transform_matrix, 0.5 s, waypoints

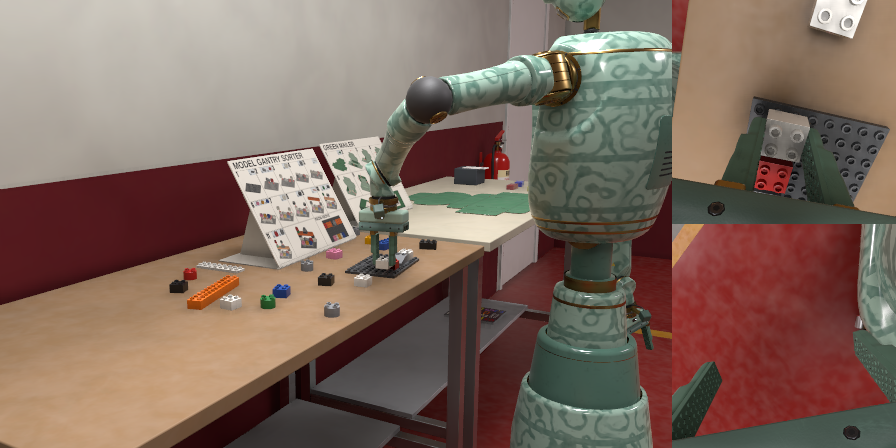R -33 -310 538, -26 -14 -96, 30 93 -21, 110. L 341 417 899, -2 0 -100, 96 29 -2, 31. Base. Camera -641 1717 1301, 65 -74 -19, -75 -66 -1
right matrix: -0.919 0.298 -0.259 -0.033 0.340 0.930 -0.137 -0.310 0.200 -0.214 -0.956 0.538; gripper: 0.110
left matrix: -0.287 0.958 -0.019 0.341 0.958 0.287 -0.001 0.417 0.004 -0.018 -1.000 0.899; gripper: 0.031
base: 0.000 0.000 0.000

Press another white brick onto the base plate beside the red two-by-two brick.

left matrix: -0.286 0.958 -0.016 0.341 0.958 0.286 -0.002 0.417 0.003 -0.016 -1.000 0.883; gripper: 0.018
base: 0.000 0.000 -0.001
